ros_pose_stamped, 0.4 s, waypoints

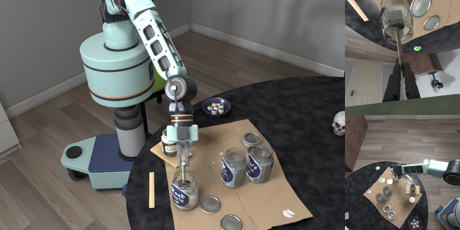R 291 -798 183, -2 -64 -77, 100 -2 0, 8. Camera 279 -1397 861, -1 78 -62, 100 -2 -5
pose: {position: {x: 0.2912, y: -0.7979, z: 0.1829}, orientation: {x: 0.672, y: 0.658, z: -0.245, w: 0.237}}
gripper: {position: 0.0077}

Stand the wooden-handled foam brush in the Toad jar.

pose: {position: {x: 0.2912, y: -0.8031, z: 0.1472}, orientation: {x: 0.672, y: 0.658, z: -0.245, w: 0.237}}
gripper: {position: 0.0000}
